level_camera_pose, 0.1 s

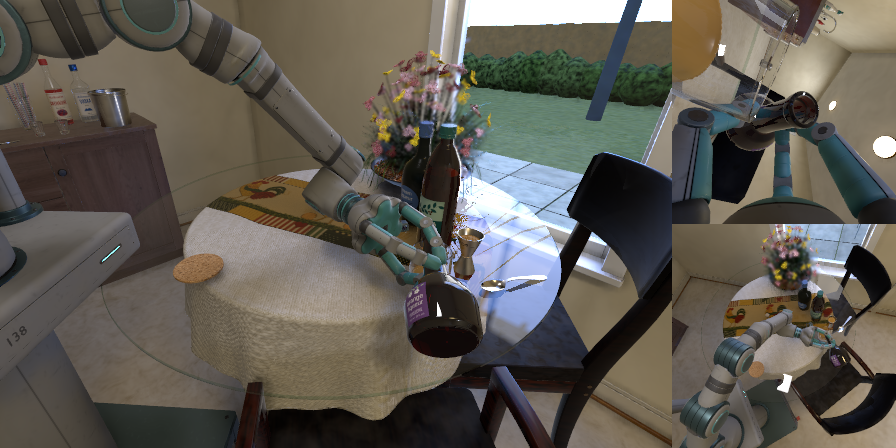R 150 321 464, 63 8 -77, -1 -99 -11, 22, tips 0 -48 178, 3 3 178, -9 2 179. Camera 430, -1 48 88, 100 2 0
R538580366563508423499401489022t500500500i500500500m500500500

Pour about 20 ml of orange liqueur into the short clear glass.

R538579366563505422499400493038t500534486i464479463m540481464
